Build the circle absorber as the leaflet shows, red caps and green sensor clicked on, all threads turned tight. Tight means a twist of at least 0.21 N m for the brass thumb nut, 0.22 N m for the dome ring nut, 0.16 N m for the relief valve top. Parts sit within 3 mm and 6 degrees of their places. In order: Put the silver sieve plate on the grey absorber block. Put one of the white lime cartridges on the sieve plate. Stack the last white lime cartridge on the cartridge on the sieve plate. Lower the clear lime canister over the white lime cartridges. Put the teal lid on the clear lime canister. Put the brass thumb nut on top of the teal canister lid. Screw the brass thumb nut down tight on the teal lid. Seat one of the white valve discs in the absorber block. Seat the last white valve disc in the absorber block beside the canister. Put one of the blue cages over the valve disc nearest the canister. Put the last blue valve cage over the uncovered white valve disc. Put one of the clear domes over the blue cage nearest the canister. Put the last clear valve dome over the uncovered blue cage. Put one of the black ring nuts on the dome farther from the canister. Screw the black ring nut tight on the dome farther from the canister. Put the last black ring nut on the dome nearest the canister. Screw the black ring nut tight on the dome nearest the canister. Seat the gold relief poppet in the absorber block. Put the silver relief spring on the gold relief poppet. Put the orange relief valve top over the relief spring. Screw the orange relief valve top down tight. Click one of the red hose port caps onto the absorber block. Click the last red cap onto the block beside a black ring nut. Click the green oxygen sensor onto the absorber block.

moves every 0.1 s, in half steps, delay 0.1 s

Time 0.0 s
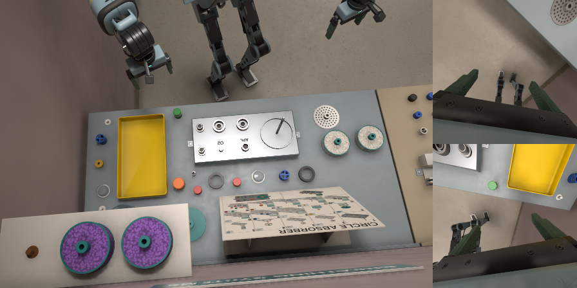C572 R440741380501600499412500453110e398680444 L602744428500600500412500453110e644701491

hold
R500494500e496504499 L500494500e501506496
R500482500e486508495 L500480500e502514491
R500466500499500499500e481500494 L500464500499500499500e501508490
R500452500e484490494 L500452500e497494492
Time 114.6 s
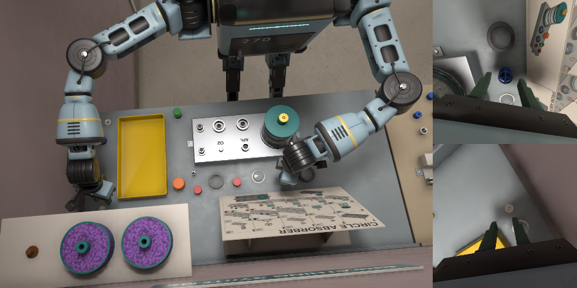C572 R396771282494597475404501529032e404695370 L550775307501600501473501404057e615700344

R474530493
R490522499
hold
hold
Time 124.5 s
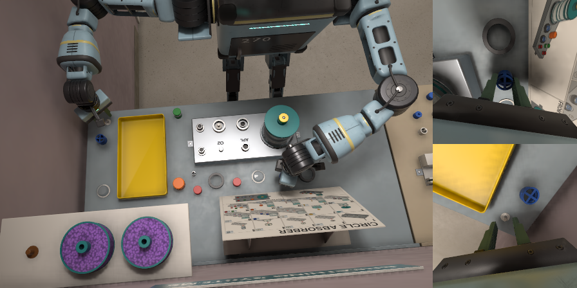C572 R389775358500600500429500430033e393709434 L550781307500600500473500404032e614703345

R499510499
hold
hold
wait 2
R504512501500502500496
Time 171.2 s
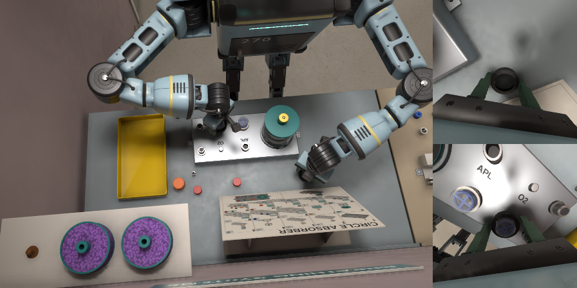C572 R494770349500600499449500414065e419699353 L570784308501600500581500442055e630703349

R500502500501392501500
R500500500500392500500e505488497
R500500500500392500500
R500498500500392500500
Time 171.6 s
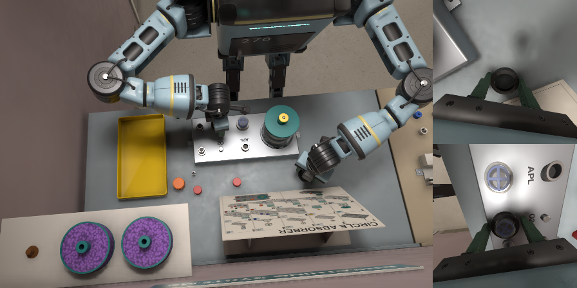C572 R494770349501600500529500404065e419697353 L570784308501600500581500442055e630703349

R500500500500392500500
R500500500500392500500e505486497
R500500500500392500500
R500500500500392500500
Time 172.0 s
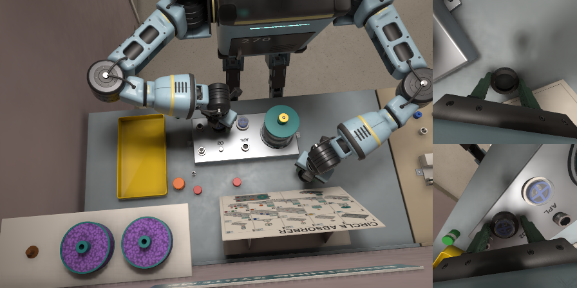C572 R494770349501600500590500456065e420695352 L570784308501600500581500442055e630703349

R500500500500394500500
R500500500500392500500e505484497
R500500500500392500500
R500500500500392500500
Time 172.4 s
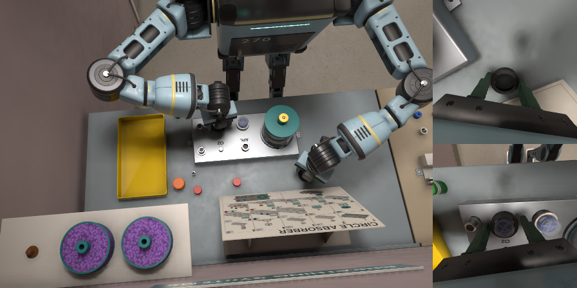C572 R494770349500600500593500536065e421692352 L570784308501600500581500442055e630703349

R500500500500392500500
R500500500500392500500e501486499
R500500500500400500500
R500500500500438500500
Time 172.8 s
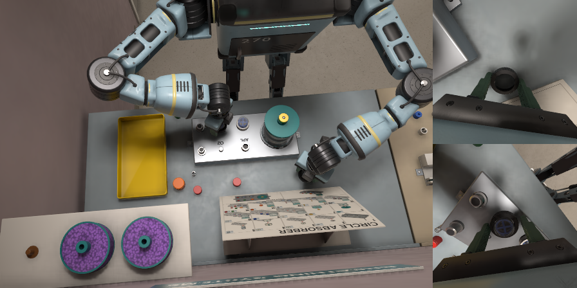C572 R494770349500600500538500593065e421690352 L570784308501600500581500442055e630703349

hold
R500500500500498500500
hold
R500500500500508500483
